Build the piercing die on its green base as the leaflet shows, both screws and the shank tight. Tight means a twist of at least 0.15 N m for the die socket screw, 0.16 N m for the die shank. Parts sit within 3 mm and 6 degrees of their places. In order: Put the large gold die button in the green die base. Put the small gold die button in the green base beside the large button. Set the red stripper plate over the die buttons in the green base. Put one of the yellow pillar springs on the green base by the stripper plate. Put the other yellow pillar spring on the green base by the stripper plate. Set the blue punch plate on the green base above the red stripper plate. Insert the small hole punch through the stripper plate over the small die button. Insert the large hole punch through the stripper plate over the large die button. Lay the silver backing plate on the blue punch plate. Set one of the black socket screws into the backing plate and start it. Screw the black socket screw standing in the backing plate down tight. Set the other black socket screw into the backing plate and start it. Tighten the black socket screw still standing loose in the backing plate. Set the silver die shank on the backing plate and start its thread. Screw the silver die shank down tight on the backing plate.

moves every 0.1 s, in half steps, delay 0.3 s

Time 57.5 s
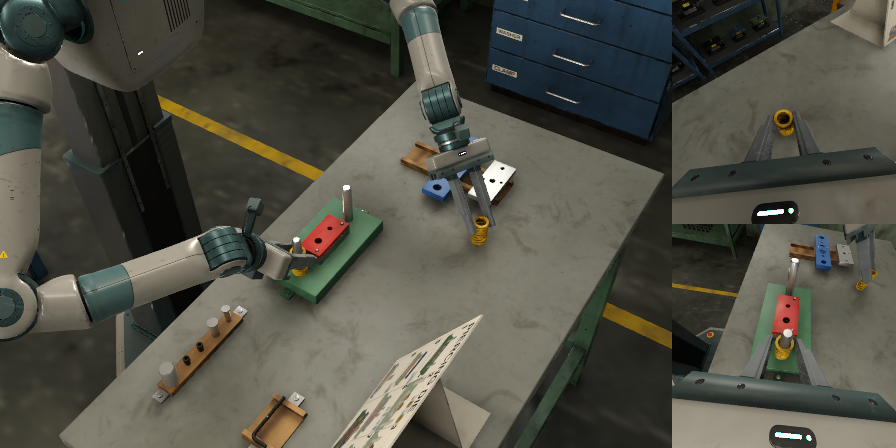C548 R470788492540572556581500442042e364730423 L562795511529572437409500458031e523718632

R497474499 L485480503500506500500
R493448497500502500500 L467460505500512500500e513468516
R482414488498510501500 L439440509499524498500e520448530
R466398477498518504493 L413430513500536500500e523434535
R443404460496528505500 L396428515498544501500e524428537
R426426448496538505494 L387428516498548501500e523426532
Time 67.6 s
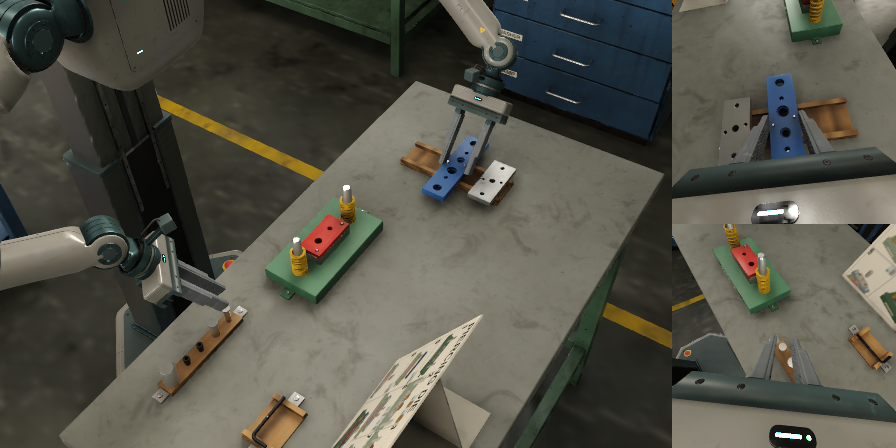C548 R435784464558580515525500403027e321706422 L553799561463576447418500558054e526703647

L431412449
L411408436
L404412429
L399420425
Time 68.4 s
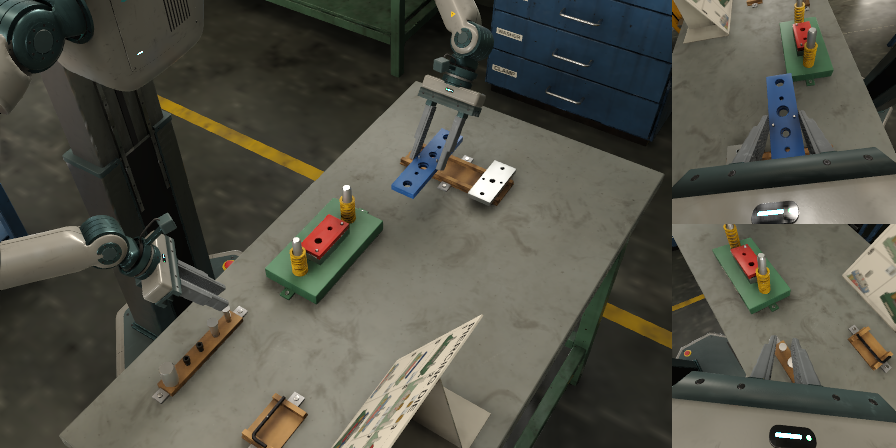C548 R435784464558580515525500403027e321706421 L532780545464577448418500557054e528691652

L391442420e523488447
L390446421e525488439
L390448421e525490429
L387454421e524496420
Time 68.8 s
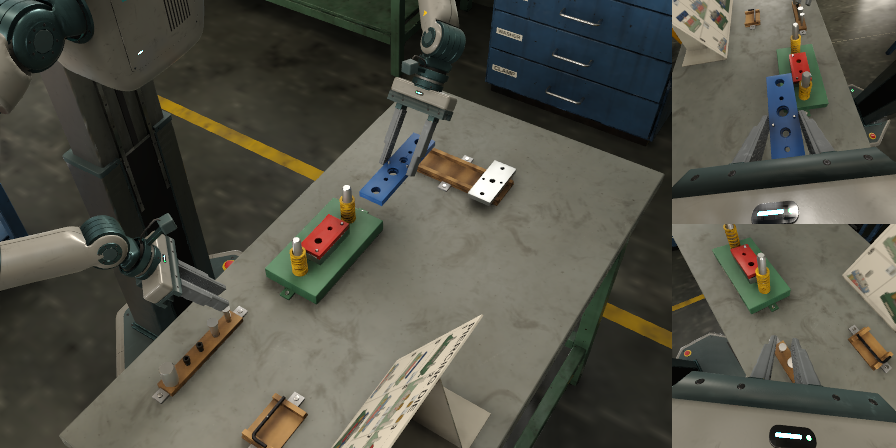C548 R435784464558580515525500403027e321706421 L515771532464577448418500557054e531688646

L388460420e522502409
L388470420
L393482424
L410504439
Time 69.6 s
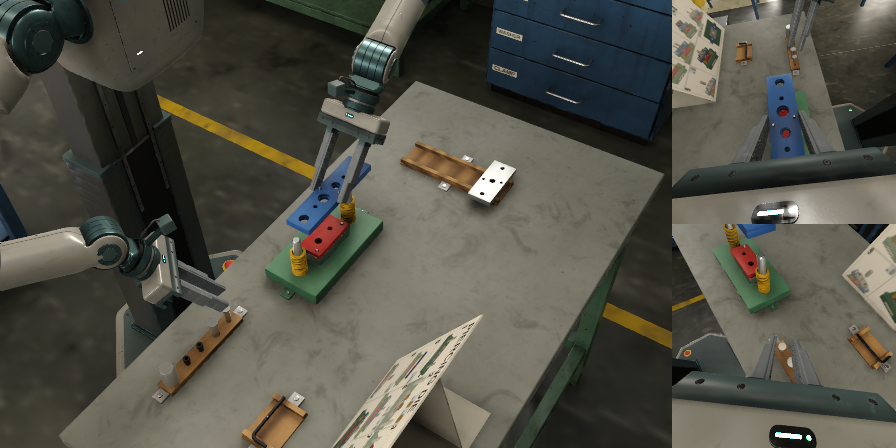C548 R435784463558580515525500403027e321706421 L482765507463577448418500558054e536692619

L499506506
hold
hold
hold
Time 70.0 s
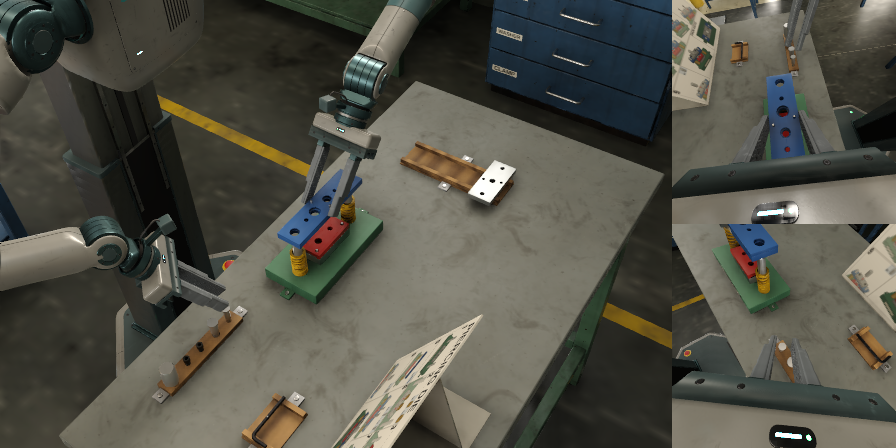C548 R435784463558580515525500403027e321706421 L480770506463577448418500558054e535696617

R503518505 L499500503498500501500
R509534506e513528508 L500508504e500502496
R510542508e514534510 L500518504e498508497
R510532505 L500524504e496512498
R505520504 L498532504e494518494
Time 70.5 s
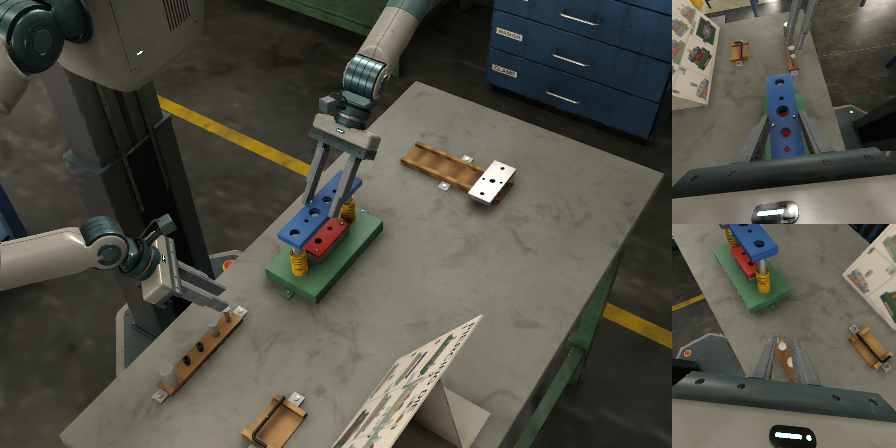C548 R435785464558580515525500403027e321708422 L480771506463577448418500558054e535696617

L498536504e492522495
L498532504e492520495
L499524503e495514496
Le498506497
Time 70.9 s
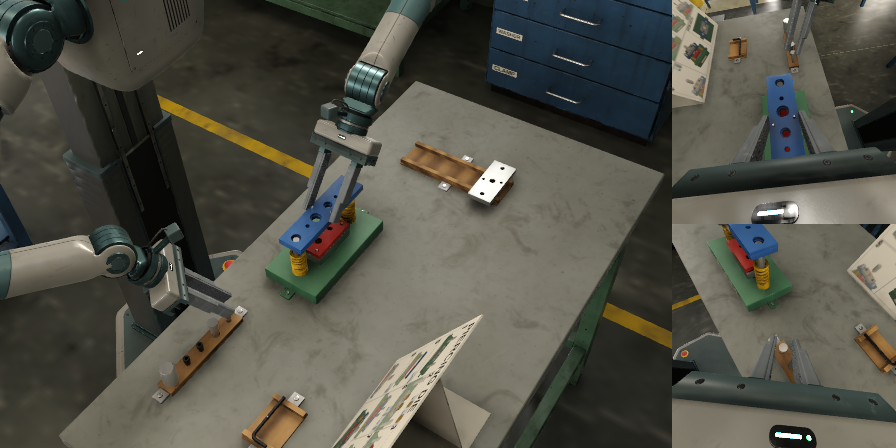C548 R437791464558580515526500403027e323712423 L480776506463577448418500558054e534699617

hold
hold
L498494504
hold
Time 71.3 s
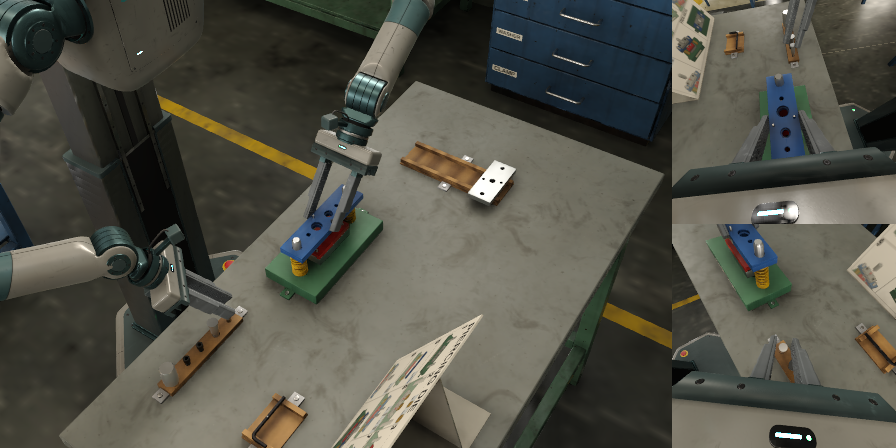C548 R437791464558580515525500403027e323712423 L480781506463577448418500558054e534701616

hold
R499498503500500500473 L498500504500500500510
hold
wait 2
L499500503
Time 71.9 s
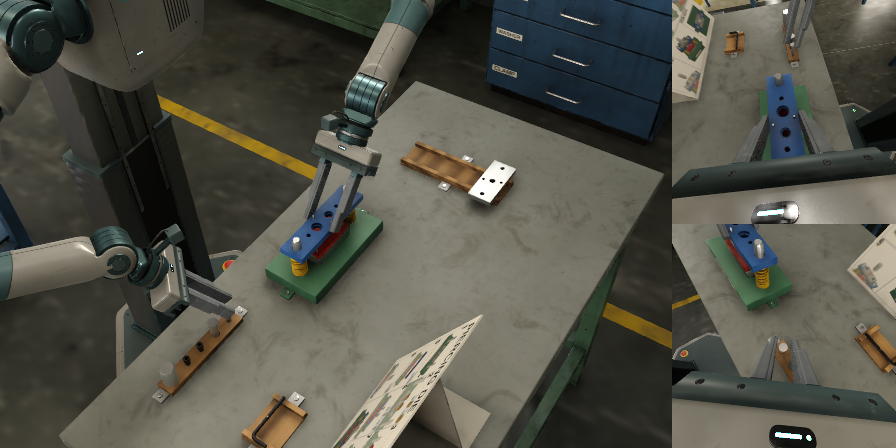C548 R437791464558580515525500403015e323712423 L480781506463576447418500558064e534701616

hold
hold
R499478503 L502474503
R502454506 L510450508
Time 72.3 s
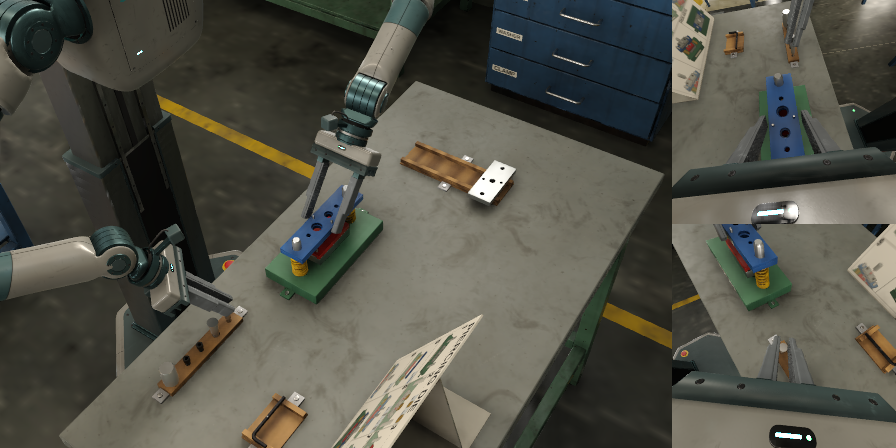C548 R437791464558580515525500403015e323712423 L480781506463577448418500558064e534701616

R509420513500496500500 L534424519
R521398525500492500500 L559416533
R539390542500484500500 L588426548e512424563
R554394558500478500500 L608446556500500500503
R569408574502470499500 L620470560
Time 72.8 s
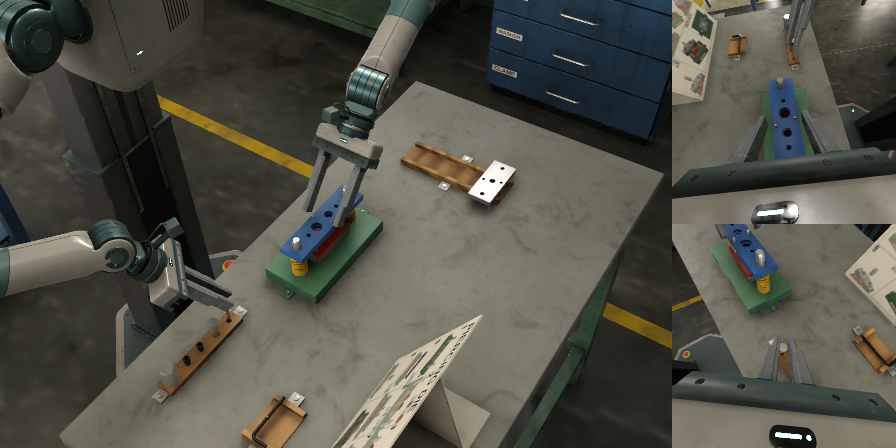C548 R438783465558580516526500403015e324709421 L483773507463577447418500558064e535695620

R578422583502466499500e623556487 L624488563
R585438590500464500500e643566493 L625502564
R588448595499462498500e659564502 L625512564
R592460598500462500500e667560511 L623520565
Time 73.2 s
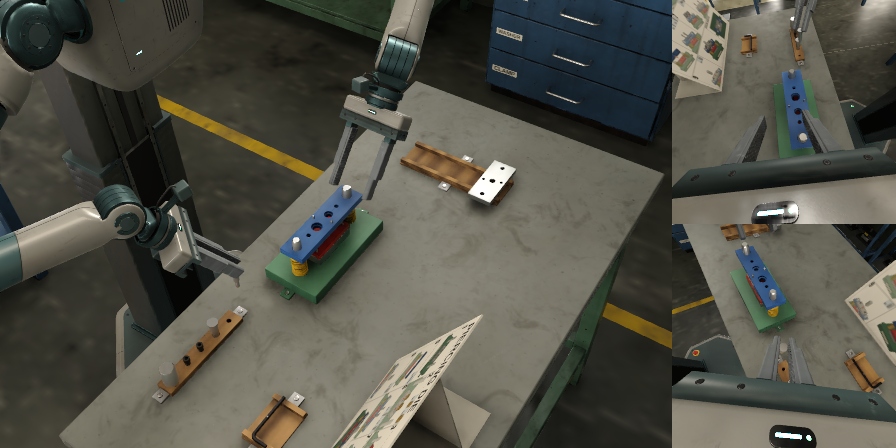C548 R447767474555580523538500407015e337714418 L500765516463577448418500558067e536686633

R593470599500460500500e670552519 L625524564500500500503
R593478599500460500500e669542526 L622528564
R593486599500460500500 L622532564
R591496596500460500500 L620536560
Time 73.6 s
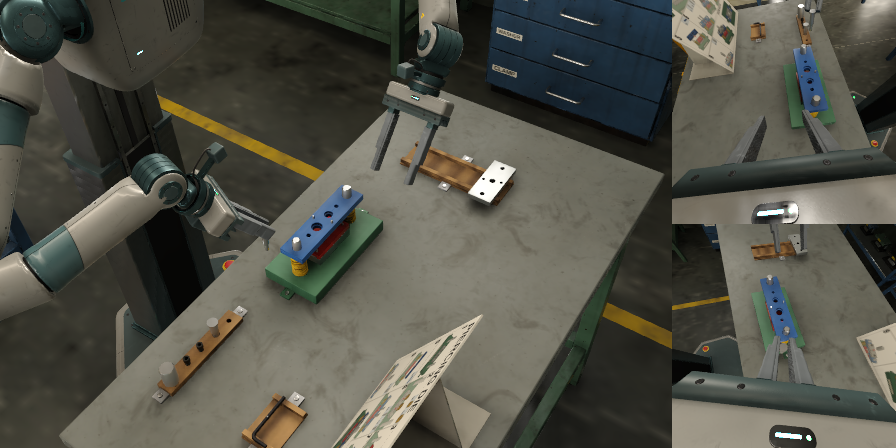C548 R462759489550580534556500417015e363724419 L521767526463577448418500558067e533687641

R586508592502462499500 L620540560
R569524574501470497500 L619544559
R549536554501480497500 L616546558
R524538530499488498500 L612550556
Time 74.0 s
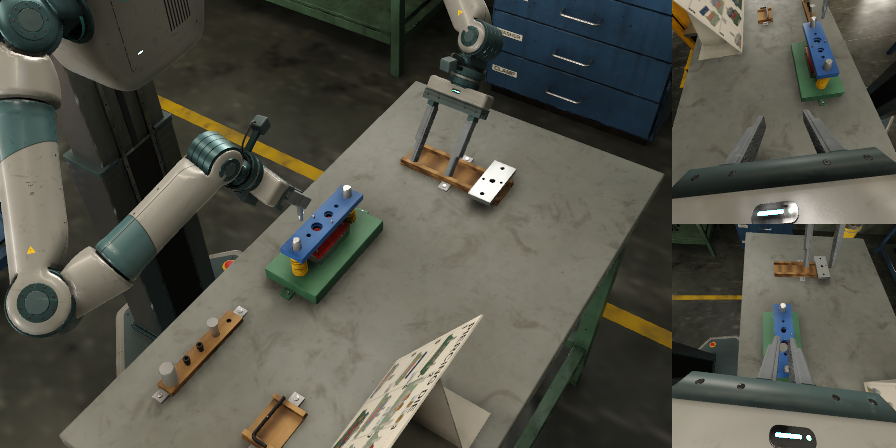C548 R477758505540580544574501432015e389729425 L542773536462576447418499558070e532690642

R509532513 L607552552501500497500
R499520503 L592554543
L571552533
L542546518
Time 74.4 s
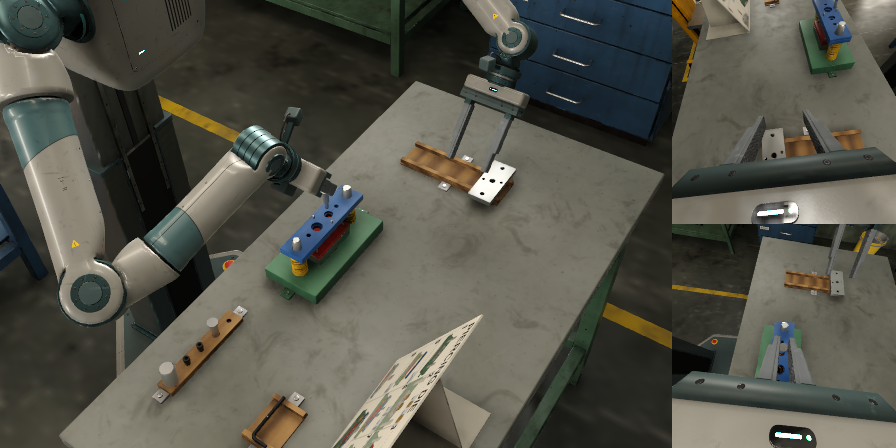C548 R486763513535580549581500442015e397732430 L561781545462576447419499558070e532696636

L519536507
L504522500
hold
hold
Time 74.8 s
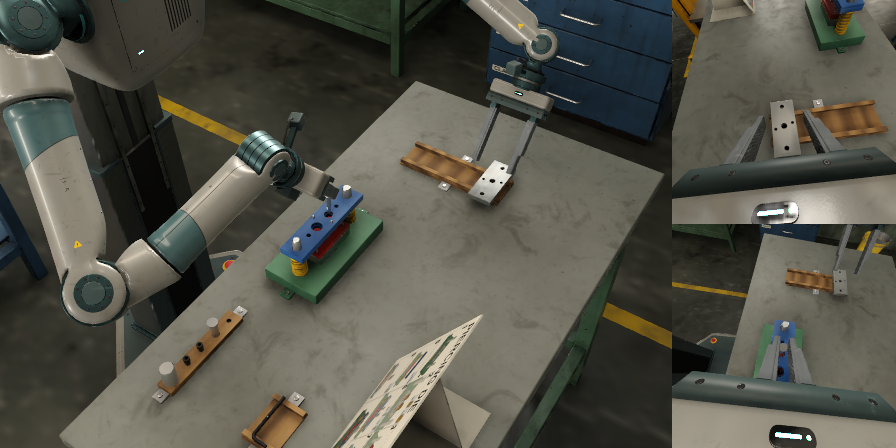C548 R486765514535580549582500442015e397733431 L573789550462576447419500558070e532702626

hold
hold
hold
hold
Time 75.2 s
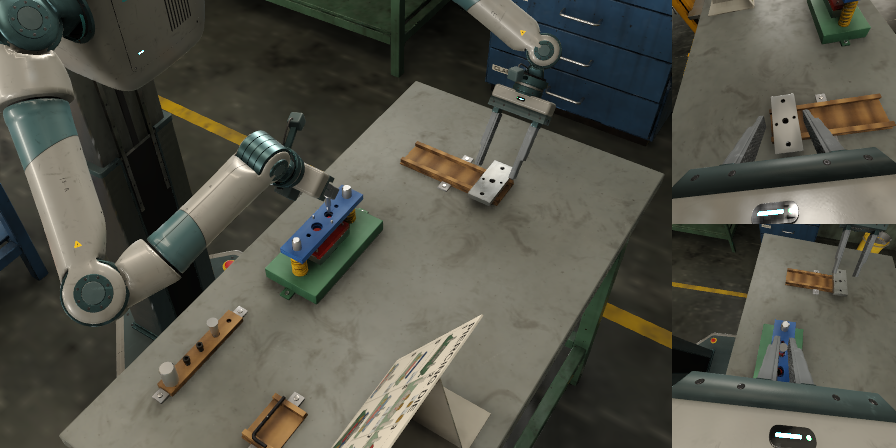C548 R486765514535580549582500442015e397733431 L573792550463576447418500558070e532703625

L496496498
R496498498 L493494497
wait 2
L497496499
hold
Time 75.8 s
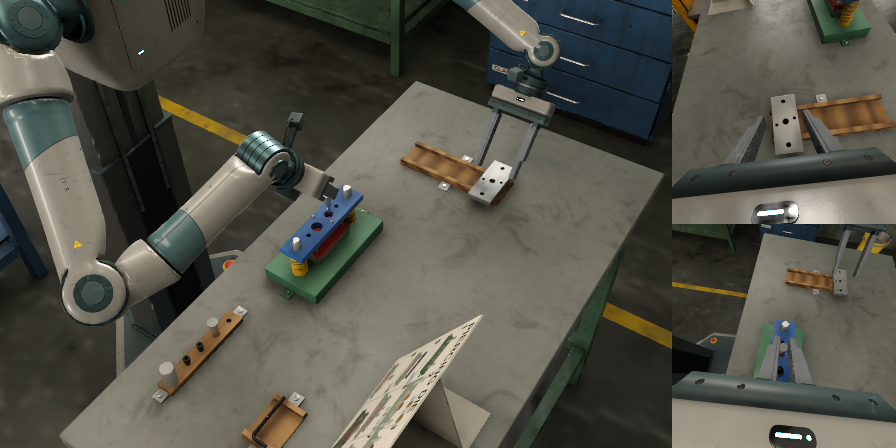C548 R486765513535580549582500442015e397733431 L573791550463577448419500558070e532703626

hold
R497506499
R496514498
R496526498
R496534498
R497542499
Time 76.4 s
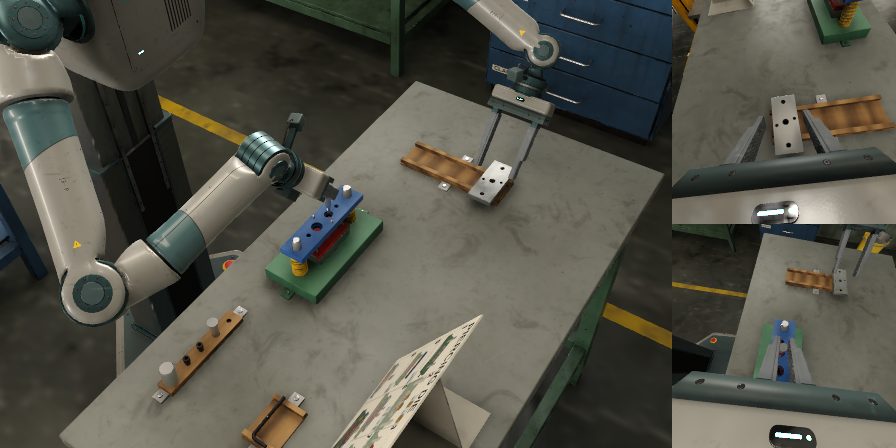C548 R486766513535580549582500442015e396733431 L573791550463577447418500558070e532703626

R497546499
R497544499
R497534499
R497520499
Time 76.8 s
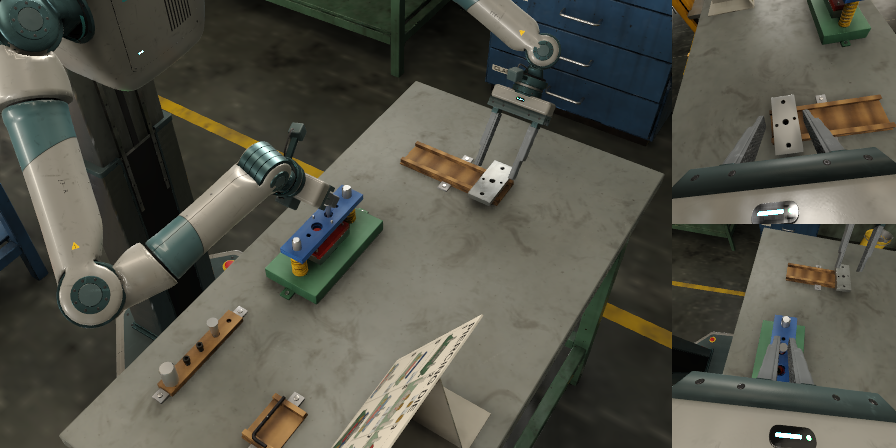C548 R486773513535580549582500442015e394735432 L573791550463577447418500558070e532703626

hold
hold
hold
hold
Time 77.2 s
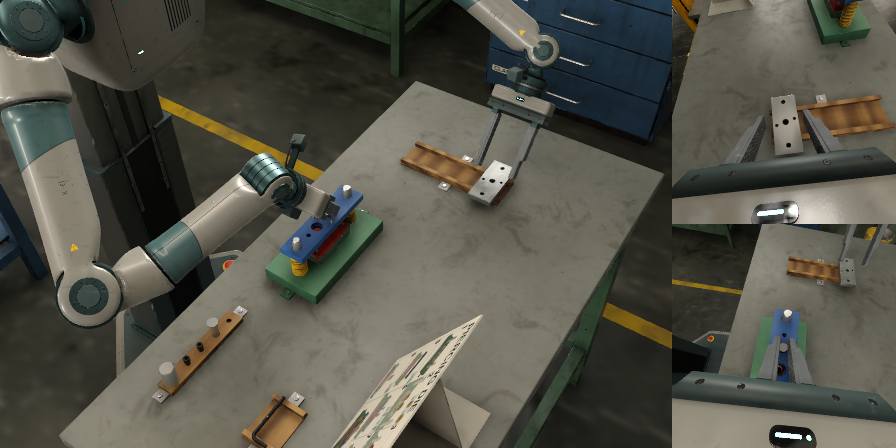C548 R486777513535580549582500442015e392737433 L573791550463577447418500558070e532703626

R497498499500500500510
R497498499500500500508
hold
hold
hold
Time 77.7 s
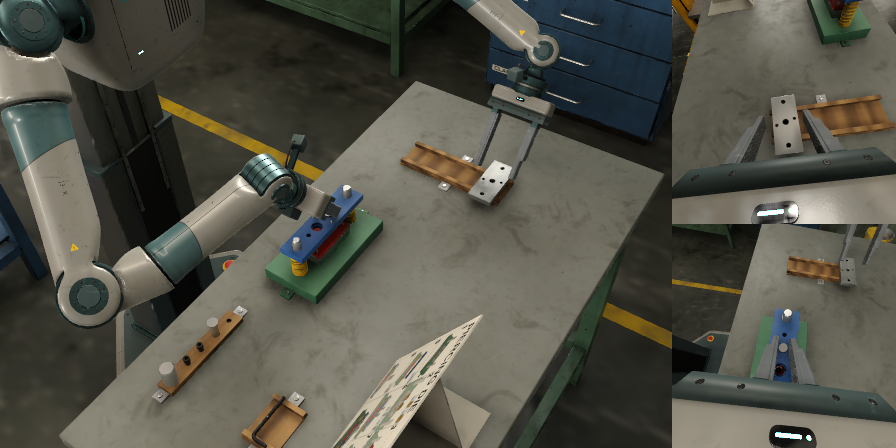C548 R486777513535580549582500442023e392737433 L573791550463577447418500558070e532703626

hold
R491480494500502500500
R480462484500506500503
R458450461502514499500
R432454439502522499500
R413466418500528500500
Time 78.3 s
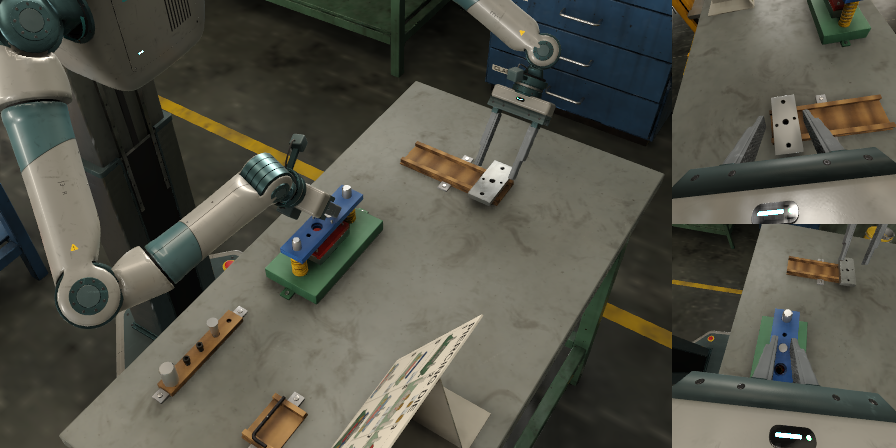C548 R485775512535580549581500441026e392736432 L573791550463577447418500558070e532703626

R404476410500530500500
R401486407500532500500
R401494407500532500504
R401500407500532500500e350432466
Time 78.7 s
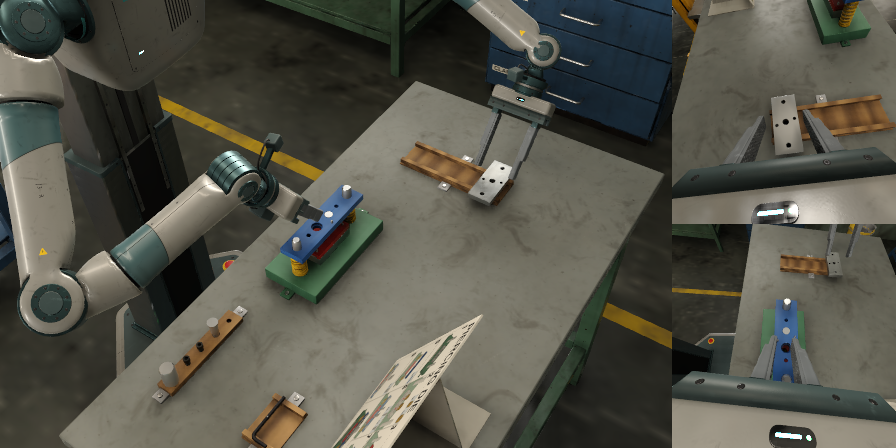C548 R473769501542580543572500431026e376732425 L573791550463576447418500558070e532703626

R401506407500532500500e352420470
R403508406500532500500
R403512405500532500500
R403518406500534500500
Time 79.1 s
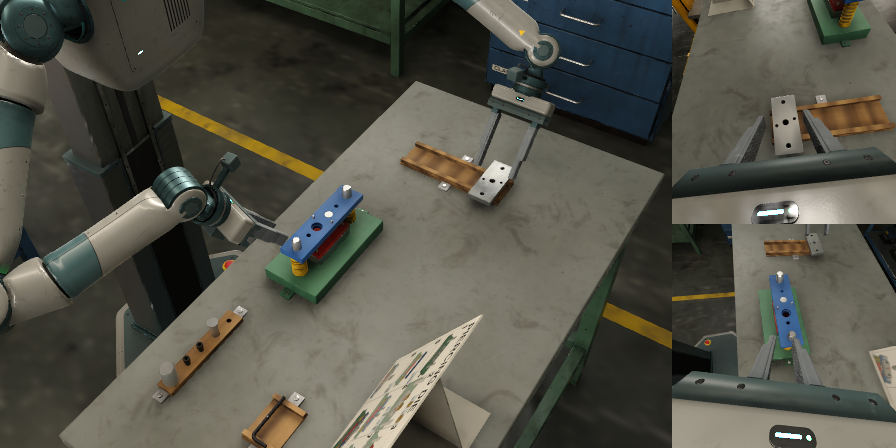C548 R457769485549580535558500419030e351722419 L573791550463577447418500558070e532703625

R403524406500534500500
R408532409500532500500
R416540414500530500500
R435548430500524500500
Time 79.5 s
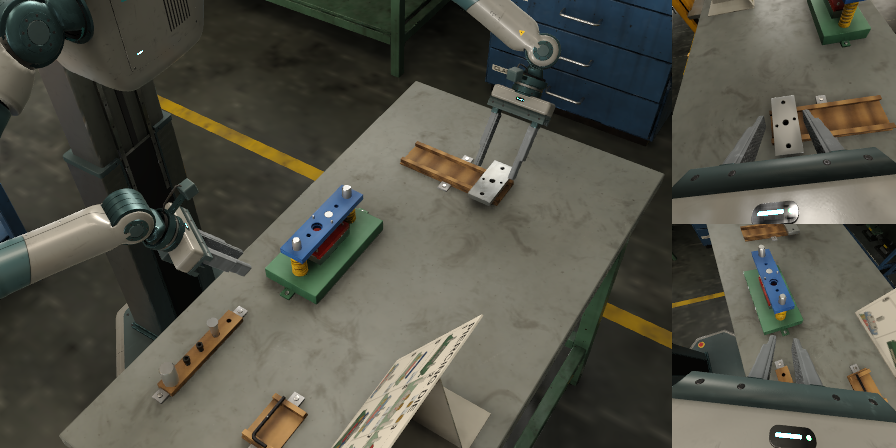C548 R442771470555580525542500409030e328705417 L573791550463577447418500558070e532703625

R456554450500518500500
R477548472
R491536487498506501500
R498520497
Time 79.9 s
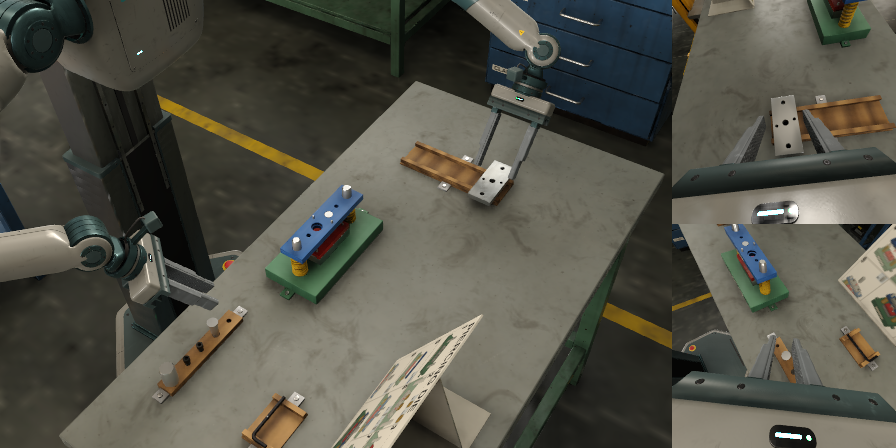C548 R430779457558580517528501404030e318693418 L573791550463577447418500558070e532703625

hold
R499502503
hold
hold
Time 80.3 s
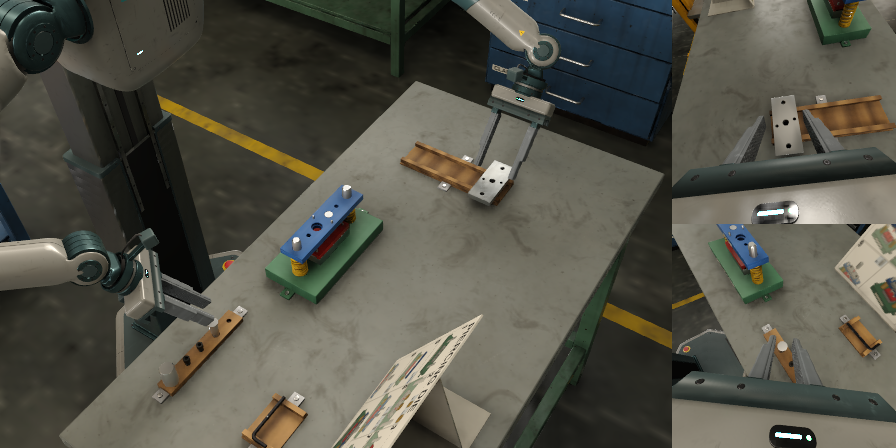C548 R429784456558580516525500403030e317695419 L573791550463577448418500558070e532703625

hold
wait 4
R505518504
R509534506
R510542505e513542508
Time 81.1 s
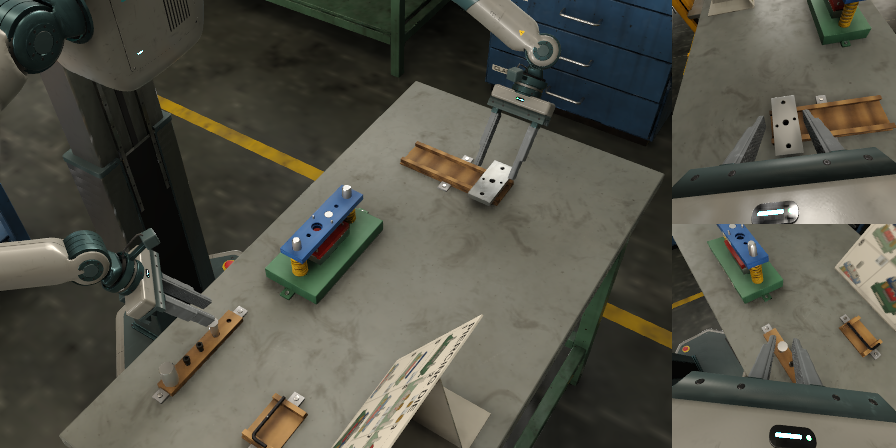C548 R430784456558580515525500403030e317695419 L573791550463577448418500558070e532703625

R509534503
R504520502
R501510502
hold
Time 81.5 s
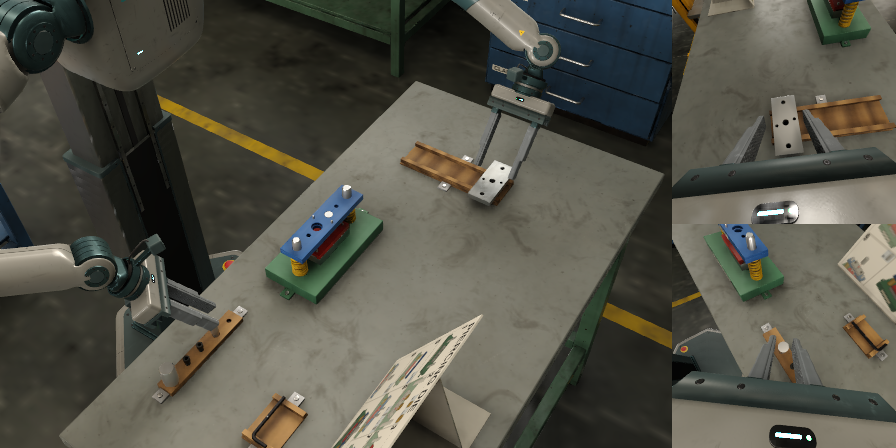C548 R431789456558580515525500403030e319701420 L573791550463577448418500558070e532703625

hold
hold
R499498503499500498480
hold
hold
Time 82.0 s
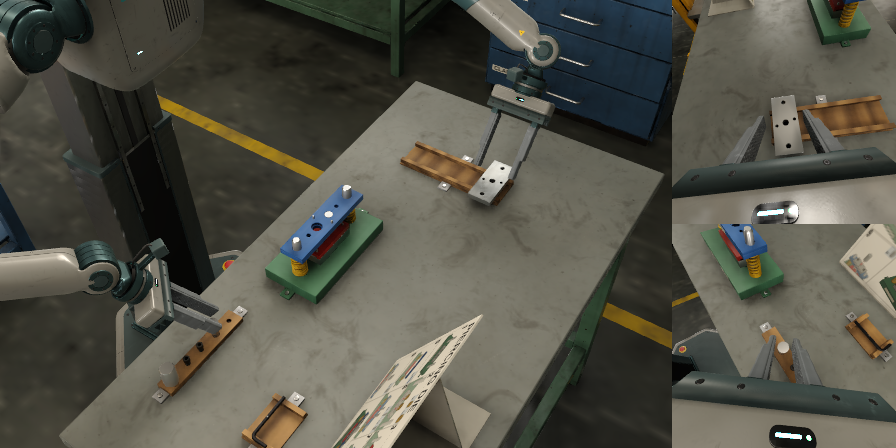C548 R432791456558580515525500403030e319702420 L573791550463577448418500558070e532703625

hold
hold
hold
R499478503
R502456506502498499500
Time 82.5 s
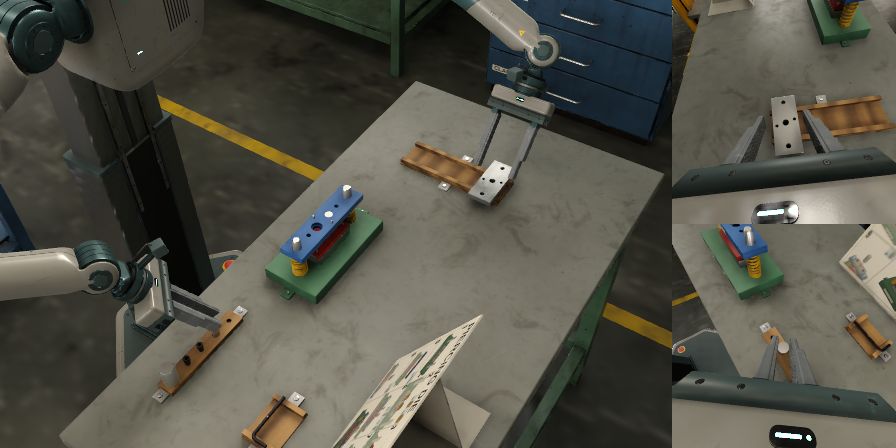C548 R432791456558580515525500403020e319702421 L573791550463577448418500558070e532703625

R515426519502494499500
R529408534500488500500
R548402552500480500500
R561406565500474500500
R573418576500468500500
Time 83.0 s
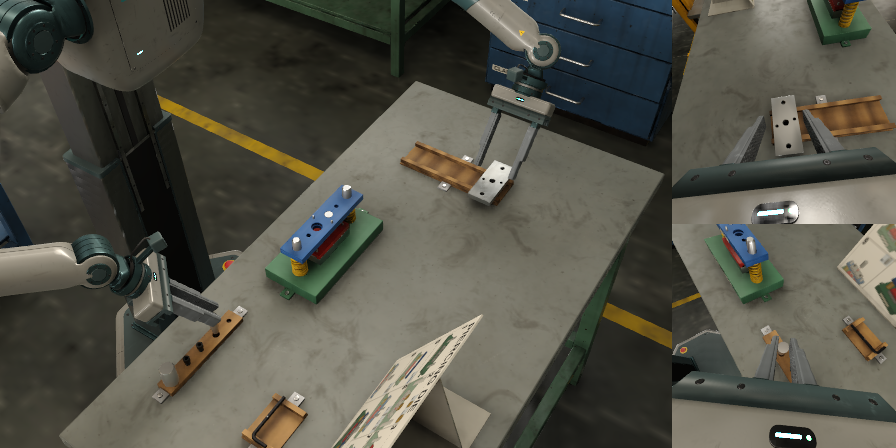C548 R433784458558579516527500404020e320699419 L573791550463577448418500558070e532703625

R578426583500466500500e607570488
R584436589500464500500e628574488
R585442590502464499500e642572494
R587450594502462499500e653570501
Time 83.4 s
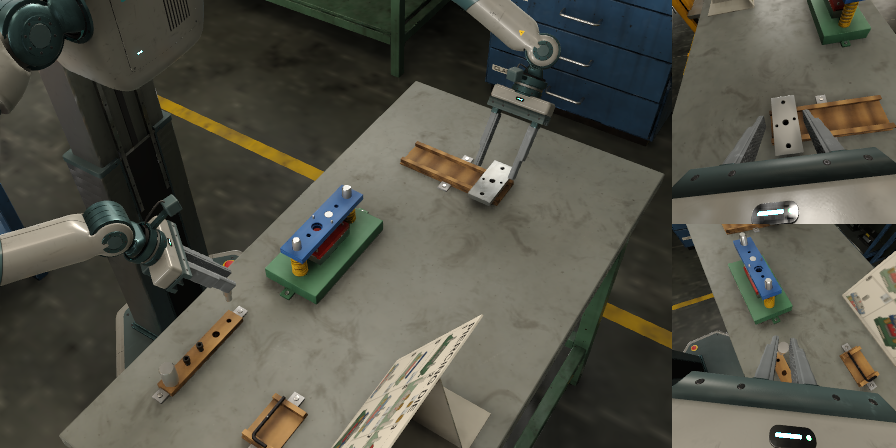C548 R443769468555580524540500408020e331707417 L573791550463577448418500558070e532703625

R588456595500462500500e663564509
R591464596500460500500
R591472596500460500500
R589488593500462500500
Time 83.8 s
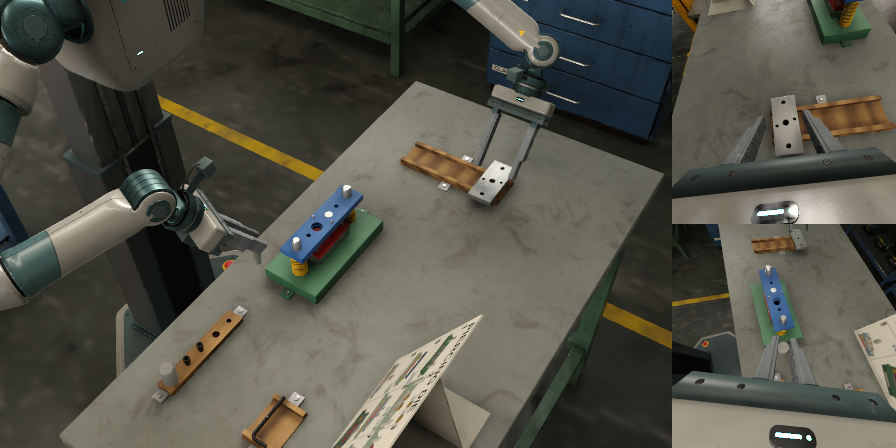C548 R457760482549580535558500419020e355718416 L573791550463577448418500558070e532703625

R583504587499464498500
R562526570501472497500
R539542546501482497500
R518544524
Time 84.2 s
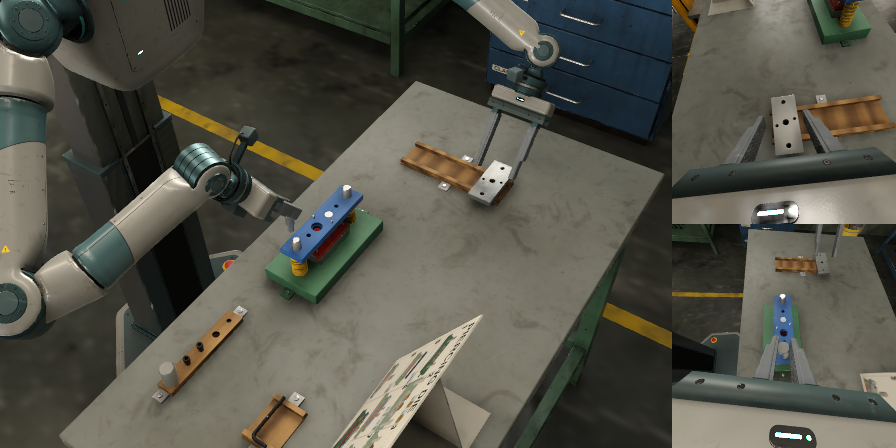C548 R473757497540580545575501433020e381725421 L573791550463577448418500558070e532703625

R505536508500496500500
R499522503
hold
hold
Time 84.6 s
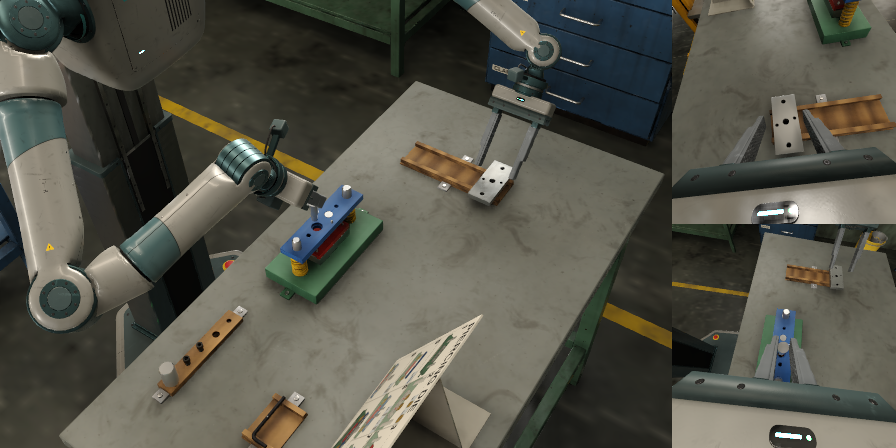C548 R480763505535580549581500442020e388730425 L573791550463577447418500558070e532703626

hold
hold
hold
hold
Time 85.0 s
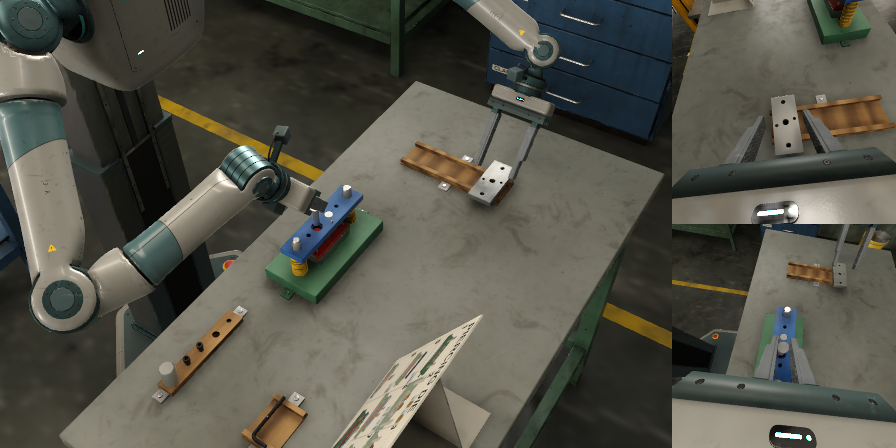C548 R480765505535580549582500442020e388730426 L573791550463577447418500558070e532703626

R496496498
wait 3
R497506499 L492516495
R497516499 L489534490
R497528499 L486542490
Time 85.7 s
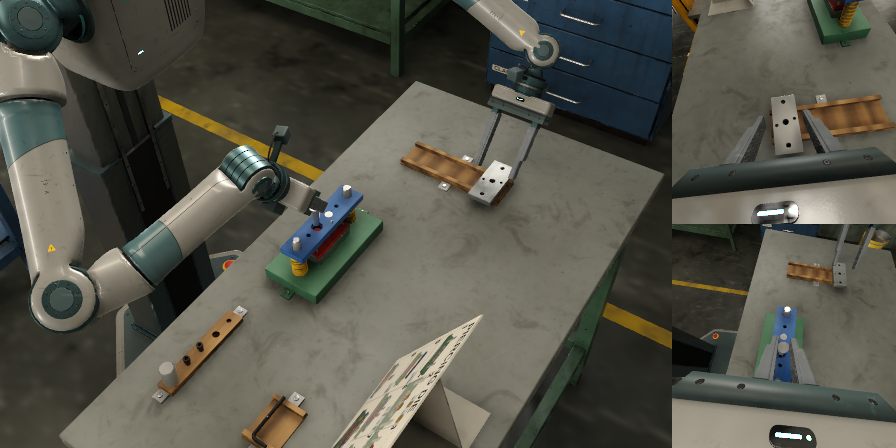C548 R480765505535580549582500442020e388730425 L573791550463577447418500558070e532703626

R497536499 L489534490
R497542499 L491518494
R497546499 L493508497
R497542499
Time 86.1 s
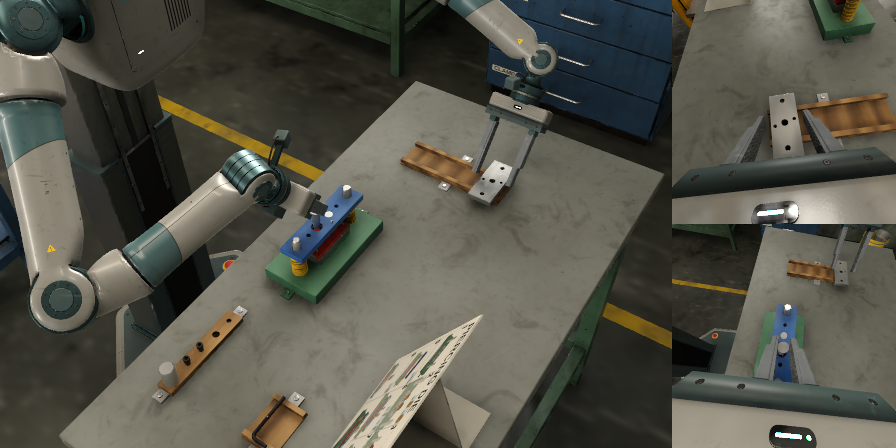C548 R480769505534580550582500442020e386731426 L572797548463576447419500558070e531706622

R496534500
R497520499
hold
hold
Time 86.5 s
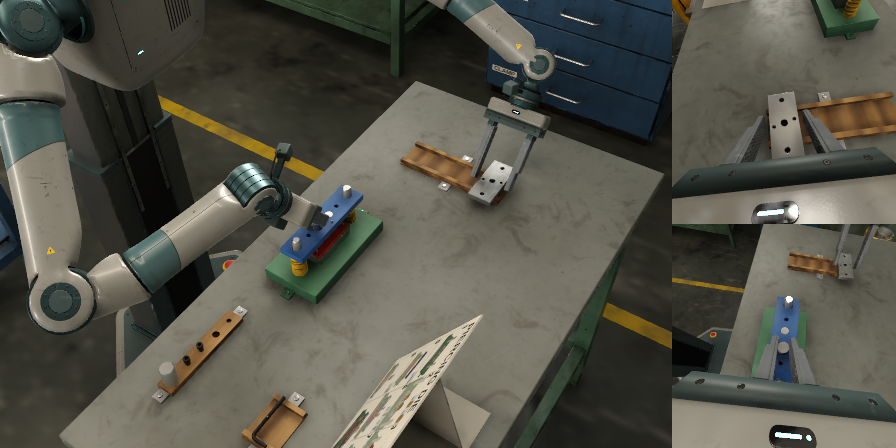C548 R480776505535580549582500442020e384734428 L571798548463577447418500558070e531707622

hold
hold
R497498499500500500510 L497496499500500500473
R497498499500500500508
hold
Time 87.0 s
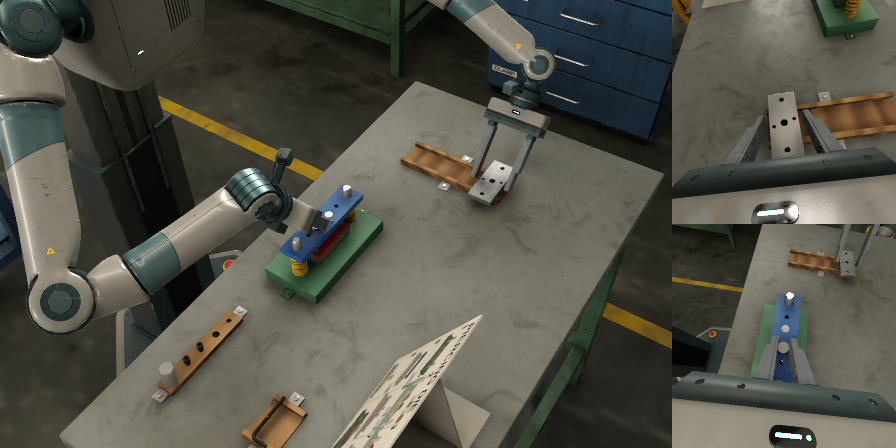C548 R480777505535580549582500442020e384734428 L571798548463577447418500558070e531707622

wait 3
R493476497499498498500 L487476494
R486454490495494496500 L474456489e508468535
R472442475487484494500 L446434475
R455446460478472492500 L418420465
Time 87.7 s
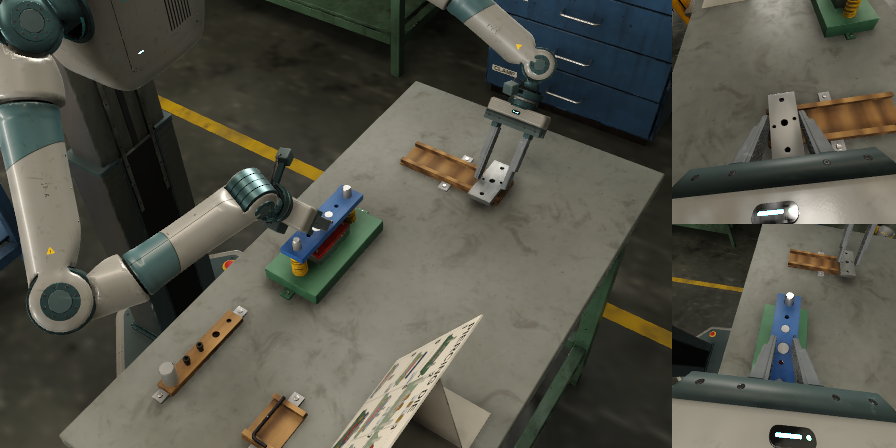C548 R480777505535580549582500442028e384734428 L571798548463577448419500558054e531707622

R443462449473464491500 L397422455
R439478442470460491497 L386426450
R439492439471460492500 L383434447
R439500439471460492500 L381440446
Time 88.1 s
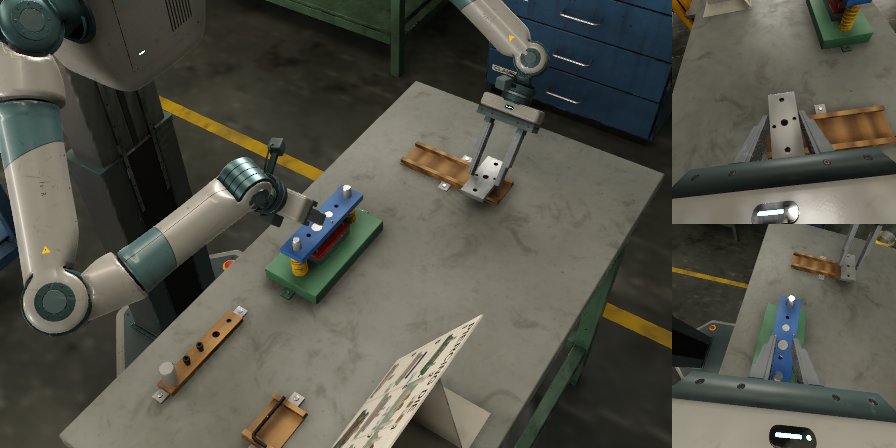C548 R476769501533582546587493451028e383727422 L563790544463577448418500558054e532698634

R439506439472458494500 L381444446
R438510440473458496500 L380448447e507472503
R438512440473458496500 L379448445e511470491
R439514442473456496500 L377452446
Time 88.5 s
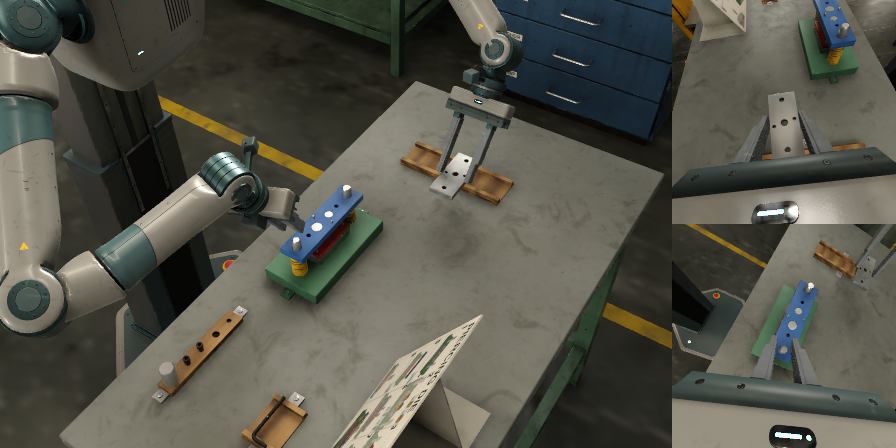C548 R466768491527588539595482473025e377719416 L545780536463577448418500558054e532693640

R440516441473456496500 L376456445
R439520439473456499500 L376458445
R439522439474456500500 L376462445
R439522439477456501497 L377464446
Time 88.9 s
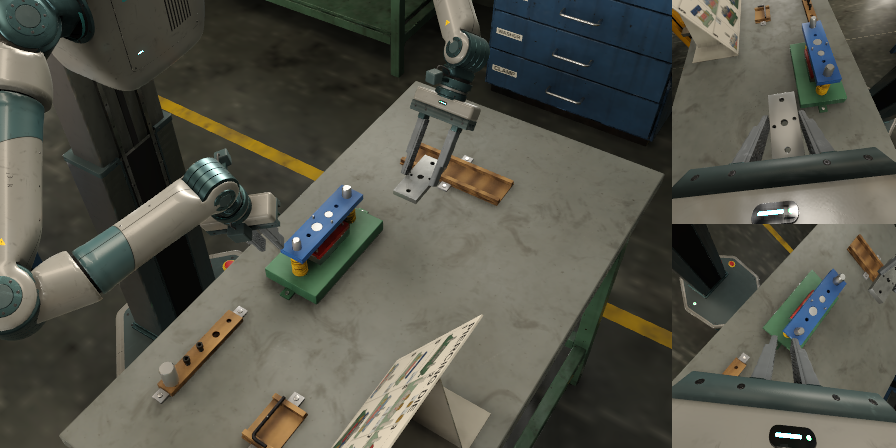C548 R457770481522593531597477500025e371713412 L525773527463577448418500558054e533688639

R438524440478454502497 L376468445
R439524439478454502500 L376472445e515496428
R439526442478454502500e469468489 L374484446
R440528441479454504500 L384494449
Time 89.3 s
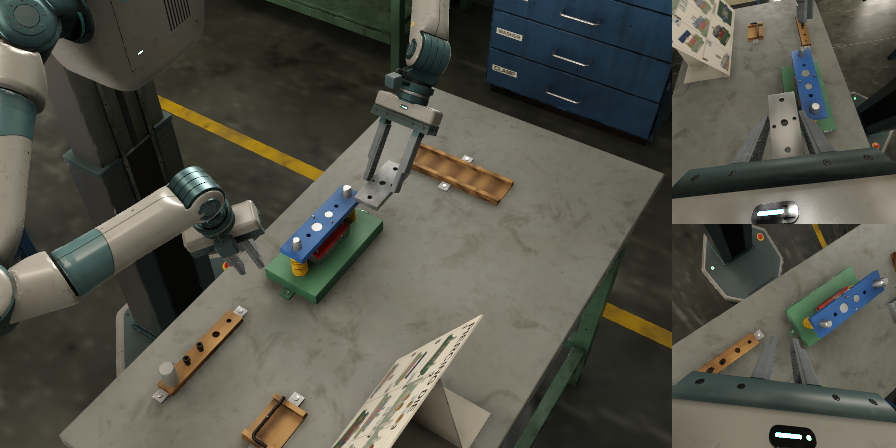C548 R447774471515596523594479527022e364707410 L506768517463577448418500558054e536686631

R439530442480454506500 L406516461
R440532441480454506500 L432532472
R441534443481454508500 L461538487
R444538446481456508500 L482532498
